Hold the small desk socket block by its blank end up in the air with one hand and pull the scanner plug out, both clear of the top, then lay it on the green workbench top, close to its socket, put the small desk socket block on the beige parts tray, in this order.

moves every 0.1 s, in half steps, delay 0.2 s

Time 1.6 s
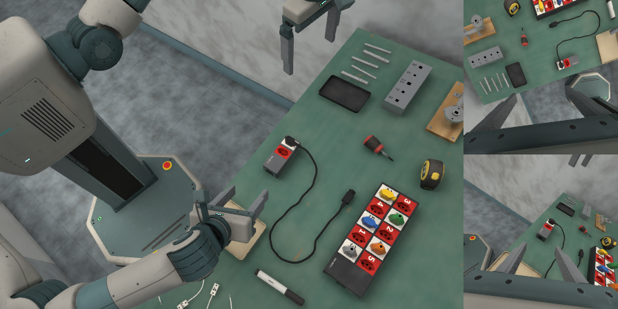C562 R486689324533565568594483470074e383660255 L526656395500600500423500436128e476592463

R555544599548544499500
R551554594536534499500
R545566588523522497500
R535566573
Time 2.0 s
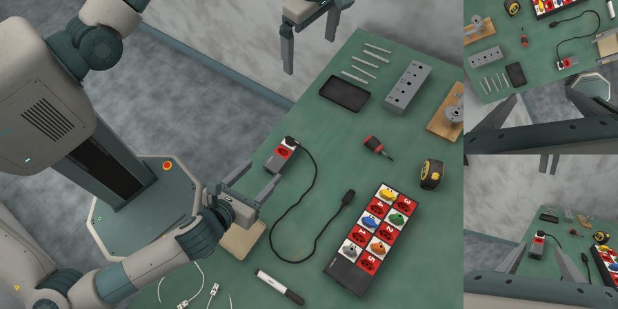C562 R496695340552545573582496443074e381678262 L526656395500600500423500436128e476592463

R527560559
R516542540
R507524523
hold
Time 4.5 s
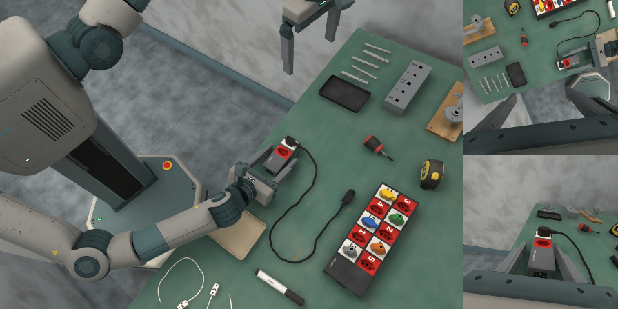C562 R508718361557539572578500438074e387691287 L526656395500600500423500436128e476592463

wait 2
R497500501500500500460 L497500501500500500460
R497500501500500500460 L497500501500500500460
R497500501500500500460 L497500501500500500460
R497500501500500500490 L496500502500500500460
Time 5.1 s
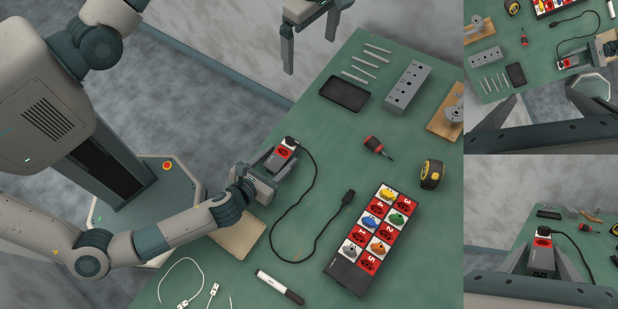C562 R508718361558539572578500437053e387691287 L526656395500600500423500436116e476592463

R497500501500500500490 L496500502500500500464
R497500501500500500490
R497496501 L495502497
R497480501 L490510482500498500500
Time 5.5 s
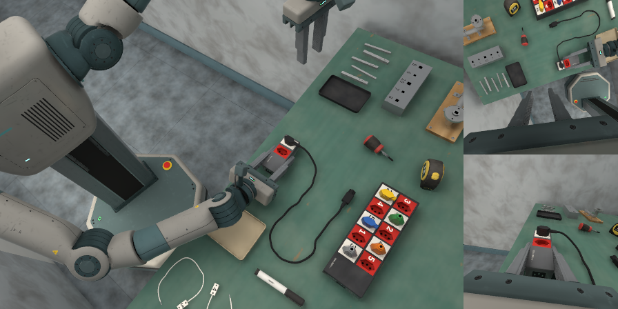C562 R508718361558539572578500438049e387691287 L526656395499600500423500436040e476592463

R497460498 L485520463500494500500
R497436489 L477534437501490498500
R496424476 L472544415499488497500
R495422455 L469552401498486499500
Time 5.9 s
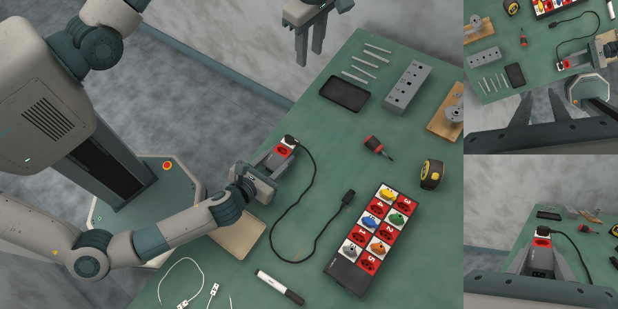C562 R508716361558539572578500437049e388690286 L526657393499600500424500435040e477591462

R494432438 L466554395498484499500
R494446433 L465556392497484501500
R493460442 L465558392498484499500
R494474464 L465558397497486501500
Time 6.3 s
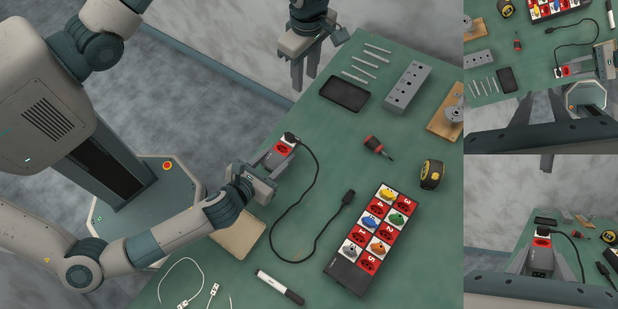C562 R508704355558539572578500437049e388685279 L522664379500600501429501430040e481587452

L466558406497486501500
L468560422
L470560437497494498500
L473554456497496498500
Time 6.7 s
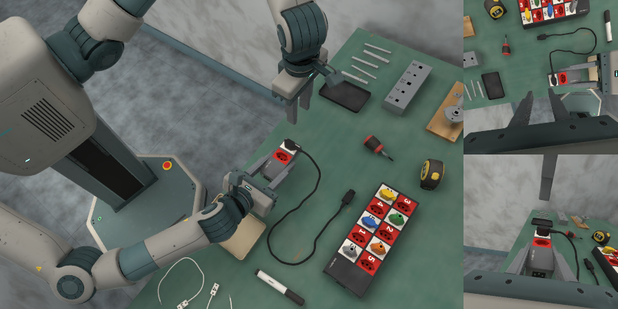C562 R507699347557539572578500438049e387682275 L517673362500600501435501424040e486581437

L478546468
L483530482
hold
L495506497
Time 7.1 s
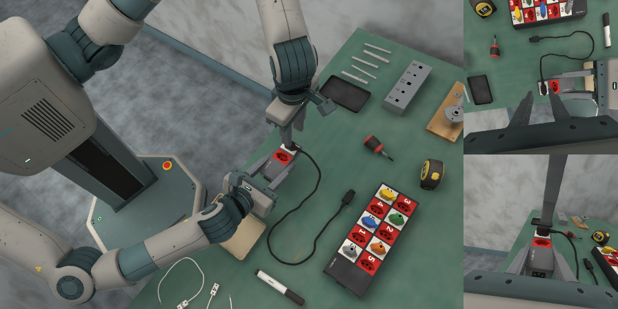C562 R507699347557539572578500438049e387682275 L513682354500600501437501422040e489581428

L497502501500500500500
hold
hold
hold
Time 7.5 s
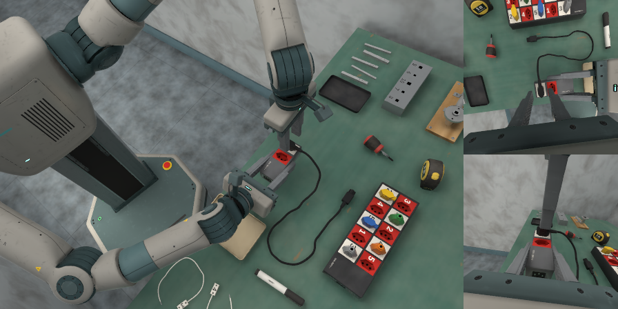C562 R507699347557539572578500438049e387682275 L512684353500600500437500422040e489581427

hold
L496500500
L495500501
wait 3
L495516501
L495532501
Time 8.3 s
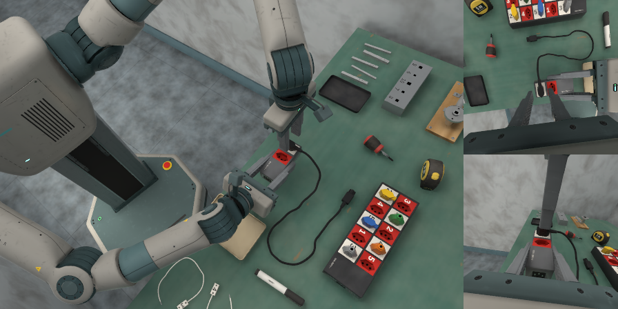C562 R507699347557539572578500438049e387682275 L512684353500600500437500422040e489581427

L493544503
L493546503
L496534502
hold
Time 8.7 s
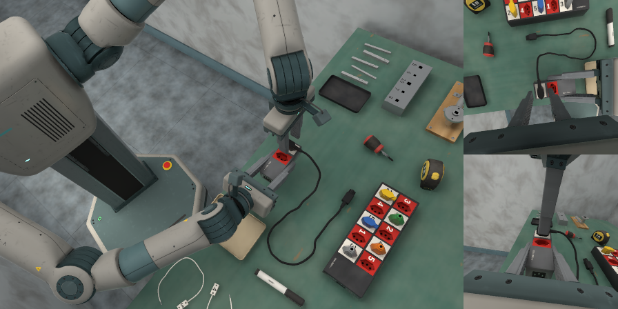C562 R507699347557539572578500438049e387682275 L511689353500600500437500422040e490582426

hold
hold
hold
L496500500499500502460
hold
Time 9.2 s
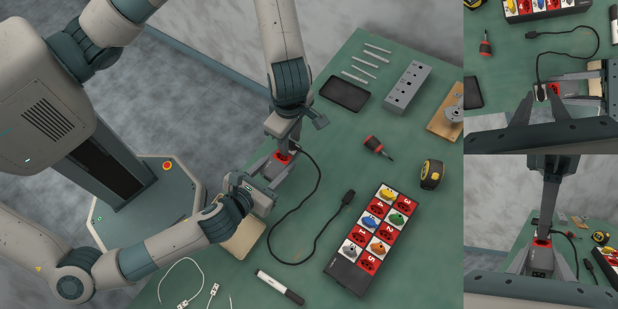C562 R507699347557539572578500438049e387682275 L511692353500600500437500422040e491584425

hold
L497500501
L497496501
L497486501501500498500
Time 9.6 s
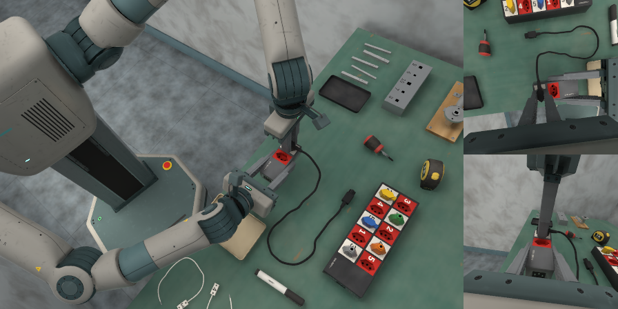C562 R507699347557539572578500438049e387682275 L511692353499600500437499422016e491584425

L497478501
L497472501
L496470500502500497500
L497472498506500494500
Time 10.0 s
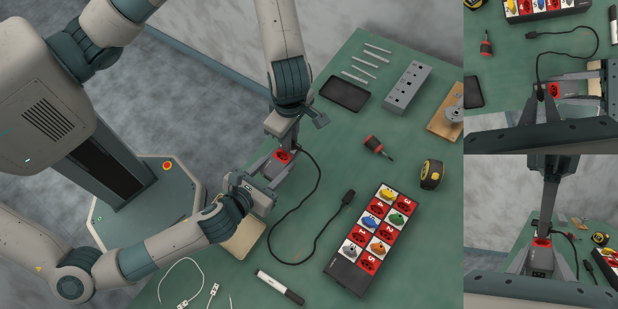C562 R507698348558538572578500438049e387682275 L511691354500600500437500422016e491583425

L497472498509500494500
L495472497510500492500
L497462498509500494500
R497512498 L497438501506500494500
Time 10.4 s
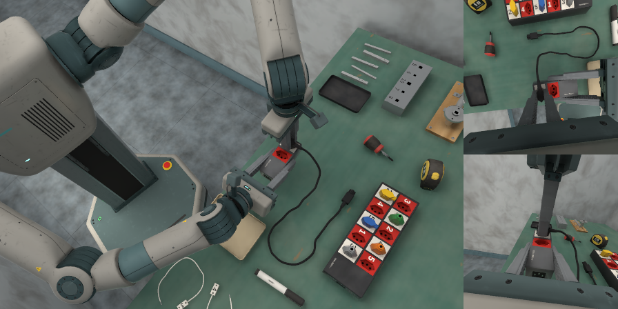C562 R507697348558536573578500438049e387683275 L511688353503600504437504422016e490581424

L496442502
L496464502
L496492502
hold
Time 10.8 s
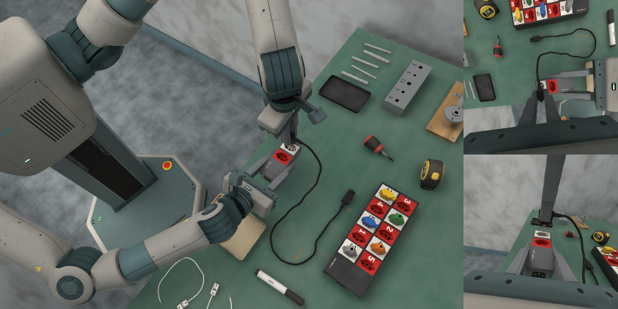C562 R507699347557539572578500438049e387682275 L511680353506600506437508422016e487576422

hold
hold
hold
Re504492498
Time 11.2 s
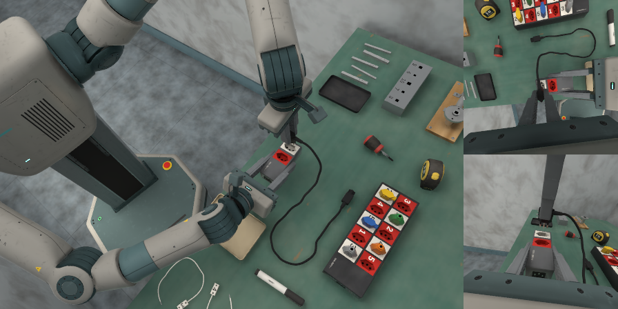C562 R507699347557539572578500438049e387682275 L511680353505600507437509422016e487575422

Re506472483
Re512450470
Re513434463
Re515428464
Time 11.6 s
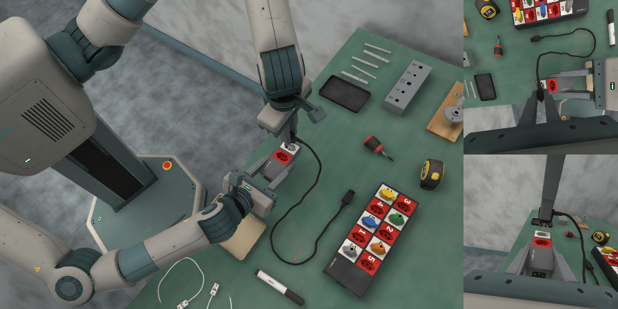C562 R507699347558539572578500437049e387681274 L511680353505600507437509422016e487575423

Re515430472
Re516430477
Re516432482
Re517436487
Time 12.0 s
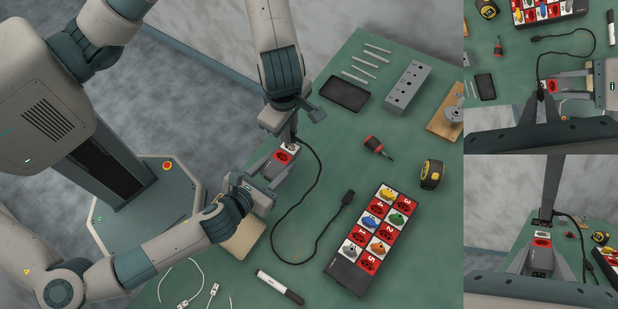C562 R507699347558539572578500438049e389671268 L511680353505600507438509422016e487575423

Re517440492
Re516442496
Re513448498
Re515450502
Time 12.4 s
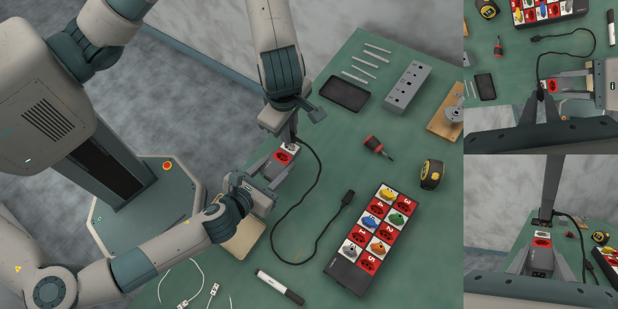C562 R507699347557539572578500438049e391661265 L511680353505600507438509422016e487575423

Re514454504
Re516454505
Re515458507
Re514460508
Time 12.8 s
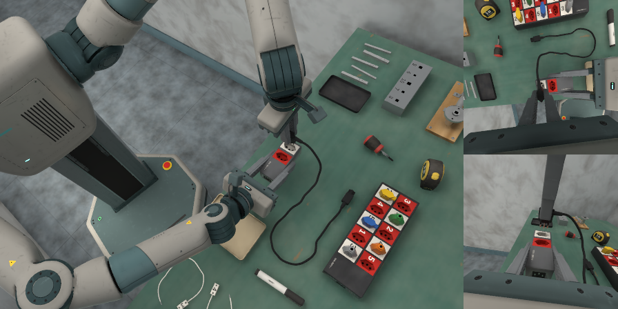C562 R507699347557539572578500438049e393653264 L511680353505600507437509422016e487575423

Re513458510
Re513464510
R487500487
R474500473 L496502500
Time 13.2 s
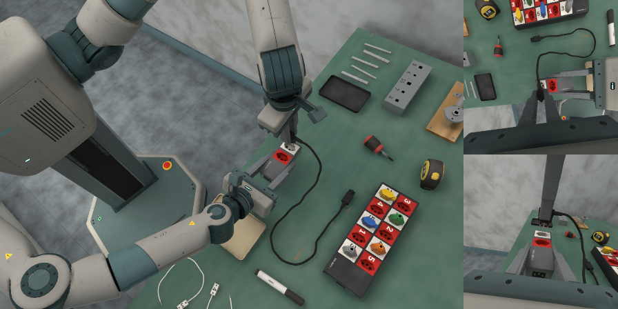C562 R507699347558539572578500438049e395646265 L511680353505600507437509422016e487575423

R457500448500504500500 L495508497495494501500
R439500430500510500500 L492520493488488504500
R435502423500524500500 L492536490479476508500
R438504429501542498500 L491550488470466510500
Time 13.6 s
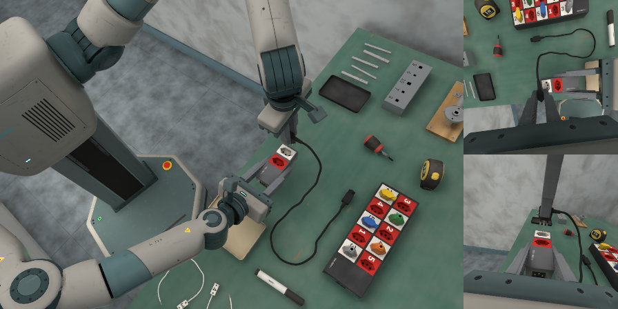C562 R504699342558539571577500436049e393643262 L511680353505600506439507421016e487576423

R443506440501556498500e442490437 L490564485461458514500
R446508446500566500500e452500452 L488572481455452517500
R446508446500572500500e462510465 L487576478452448518500
R444512442499574502500 L488578477451446519500
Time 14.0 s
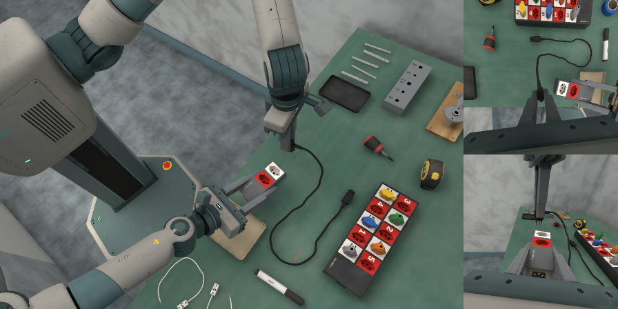C562 R495700331573539556561500421049e382641249 L510688351499599490454491412016e489583430

R442510441500574500500 L490574478455450517500
R442508441500576500500 L491568480458456514500e498590564
R441508443500576500500 L494564487469466509500e499570544
R439508442500576500500 L494562491480478506500e504550521
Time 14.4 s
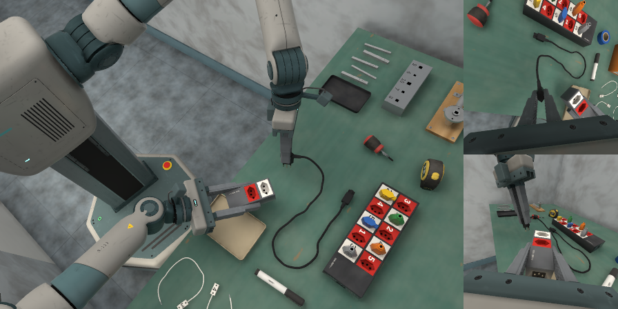C562 R486701322589539523525500403049e377644244 L509701347496593464482464408016e491599444

R440508445500572500500 L495558497e509536501
R442508449501568498500 L497552498e511518490
R451506458499558497500 L497538501497498501500e509510485
R459504468498548499500 Le505504491
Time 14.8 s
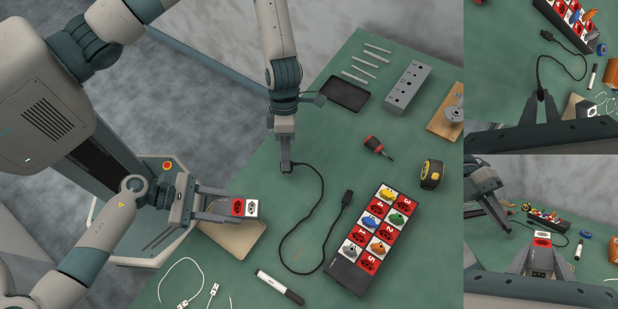C562 R477703313591540487485500401049e380652248 L508710346497589454495454412016e491608449

R473502479498532499500
hold
R493500496
hold
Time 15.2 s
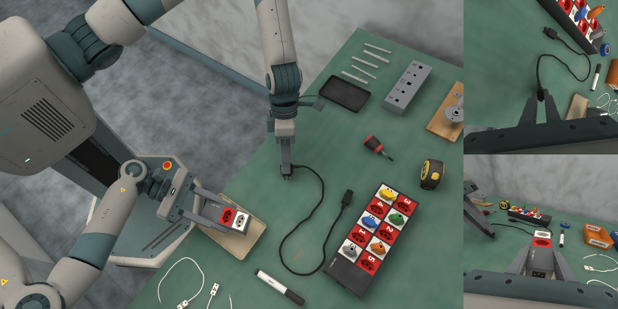C562 R471703308585539465462500408049e383659255 L508714346497588453496453412016e492610448

hold
hold
L497500501500500500531
hold
hold
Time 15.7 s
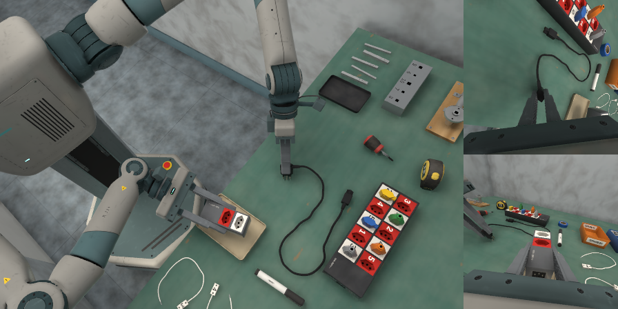C562 R471703308584539463460500408049e384660256 L508714346497588453495453412016e492610447

hold
L496494502
L498480511
R497508501 L497462520
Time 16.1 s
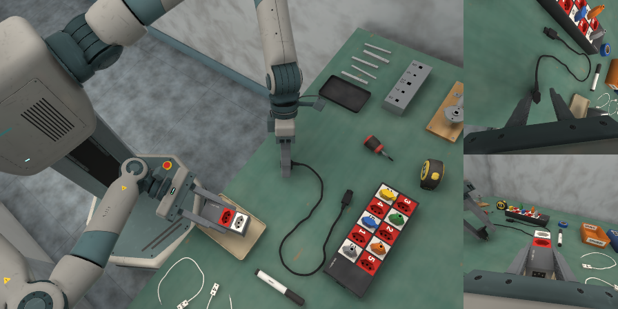C562 R471703308584539463460500408049e384660256 L508714346497588453496453412047e492610448

R497524501 L499448528e474498547
R497544501 L504436535e470462533
R497558501 L516424543e465442530
R498564499 L530414551
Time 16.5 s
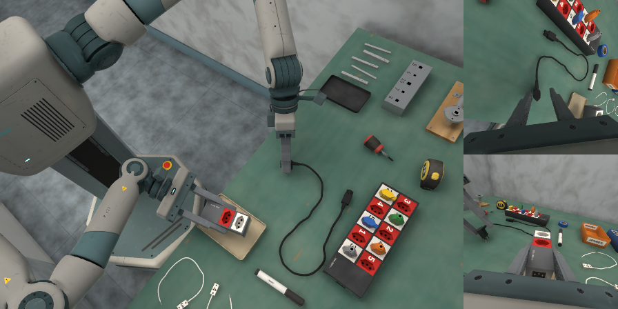C562 R471704308584539463460500408049e384661256 L509709348497588453496453412047e490611453

R497558498 L537412555
R497544501 L538416553
R497528501 L533430546
L526448534
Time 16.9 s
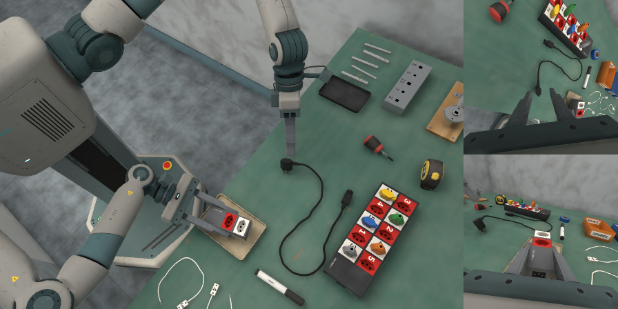C562 R471714308585539463460500408049e383667257 L513697355498588453496453412047e484602458

L515468521
hold
hold
hold
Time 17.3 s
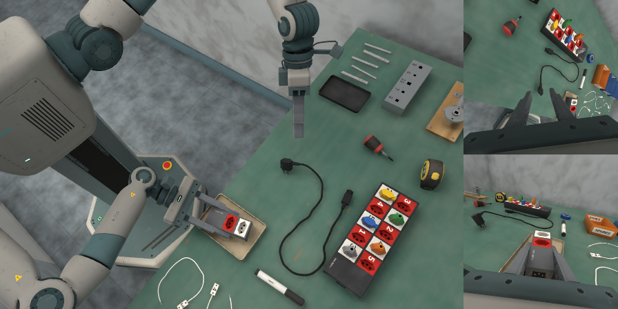C562 R471717308584539463460500408049e382669258 L518687362497588453496453412047e479599463

hold
R497502501500502500516
hold
hold
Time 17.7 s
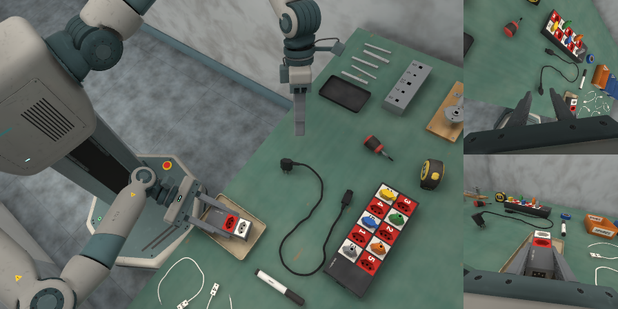C562 R471717308584539463460500408049e382669258 L518687362497588453496453412047e479599463

hold
hold
R492486502
R482466506
R470440510
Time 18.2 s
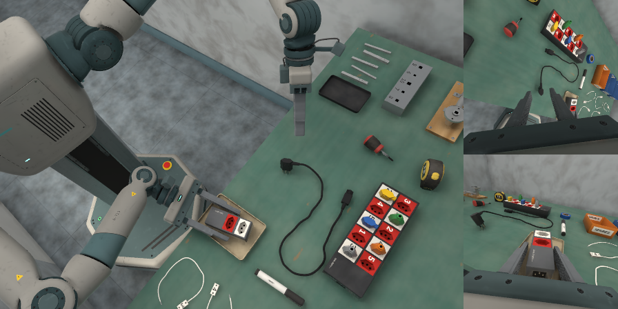C562 R471717308584539463459500409065e382669258 L518687362497588453496453412047e479599463

R462420517
R453404520
R449392523
R450398521
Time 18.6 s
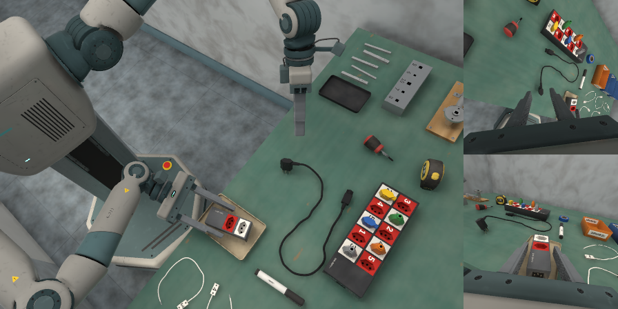C562 R468710309584539463460500409065e383666257 L518687362497588453496453412047e479599463

R456414518
R469442512
hold
hold
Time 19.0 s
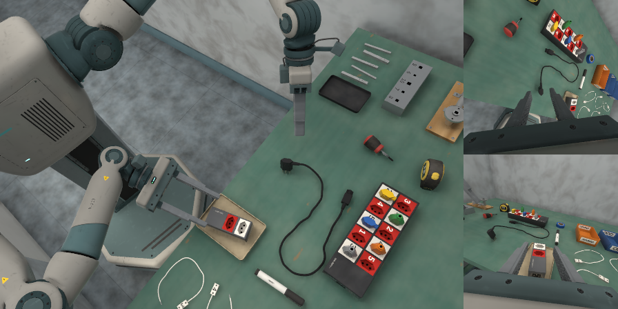C562 R460694313584540463460500408065e385658256 L518687362497588453496453412047e479599463

hold
hold
hold
hold
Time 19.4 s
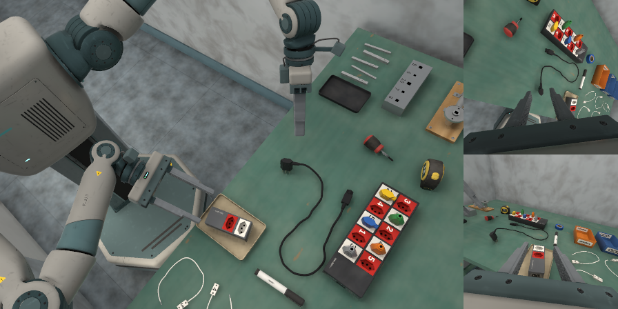C562 R458690313584539463459500409065e385657256 L518687362497588453496453412047e479599463

hold
hold
hold
hold
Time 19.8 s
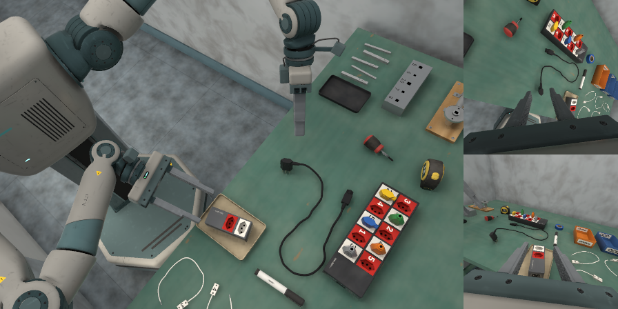C562 R458690313584539463459500409065e386657256 L518687362497588453496453412047e479599463

hold
hold
hold
hold
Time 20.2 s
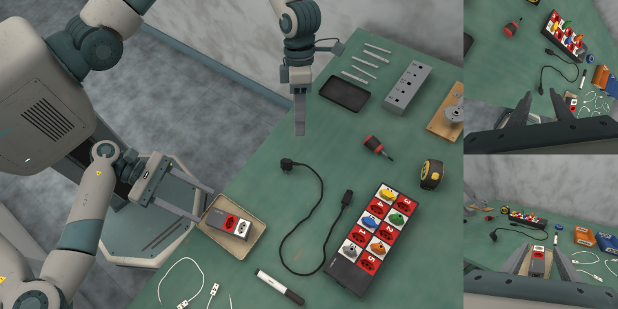C562 R458690313584539463459500409065e386657256 L518687362497588453496453412047e479599463

done
